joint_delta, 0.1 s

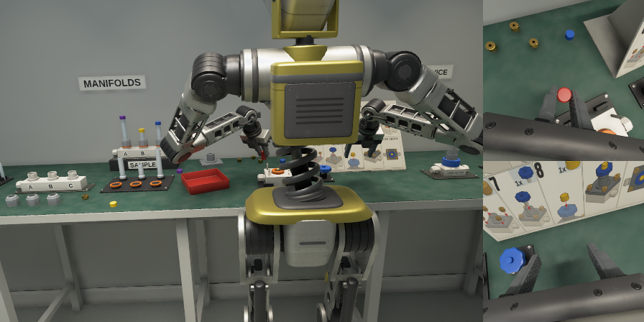R joints 0 56 -18 132 -150 79 46, 392 -280 105, 52 -1 -85, -2 -100 0, 76. L joints 35 29 -50 106 -146 72 19, 490 66 92, 47 -33 -82, -57 -82 0, 21. Torso joints 480. Base. Camera -751 155 451, 95 0 -30, -1 -100 -3

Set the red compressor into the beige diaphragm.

L486498488617468587573495 B500500500
